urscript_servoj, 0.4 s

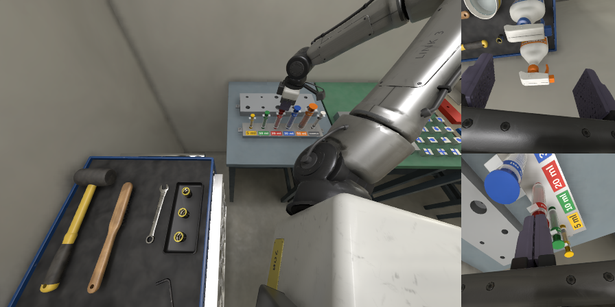R joints 27 139 -75 127 116 -41 -17, 129 -595 158, 0 0 -100, 3 100 0, 0. L joints -4 134 29 100 138 -99 27, 378 367 500, 0 0 -100, 0 100 0, 94. Torso joints 332. Base. Head -71 60. Camera 182 -63 605, 16 -48 -86, -95 -32 0
servoj([0.4695, 2.4346, -1.3105, 2.2083, 2.0223, -0.7118, -0.2937]) # right
rq_move(255) # right
servoj([-0.0680, 2.3382, 0.4996, 1.7460, 2.4061, -1.7303, 0.4770]) # left
rq_move(0) # left
set_torso([0.332])
set_base([0.000, 0.000, 0.0000])
set_head([-1.2405, 1.0400])

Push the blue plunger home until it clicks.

servoj([0.5859, 2.5278, -1.4201, 2.1822, 2.0687, -0.7815, -0.4649]) # right
rq_move(241) # right
servoj([-0.0697, 2.3382, 0.4994, 1.7479, 2.4050, -1.7270, 0.4778]) # left
set_base([0.000, 0.000, -0.0002])
set_head([-1.2387, 1.0397])
